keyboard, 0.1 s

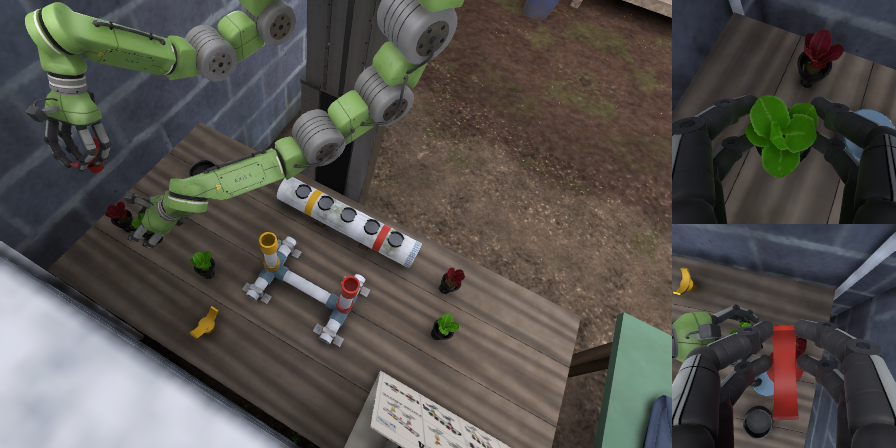R -486 691 517, -13 88 -45, -96 0 28, 15, tips 18 -15 146, 18 16 146, -18 20 147, -18 -20 146. L -415 897 473, -64 76 9, 14 0 99, 45, tips 18 31 146, 18 -30 146, -18 -31 147, -18 31 146. Base. Camera 1825, 7 87 49, 100 -8 0

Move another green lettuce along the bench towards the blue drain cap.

R> x15 L> f2 x1
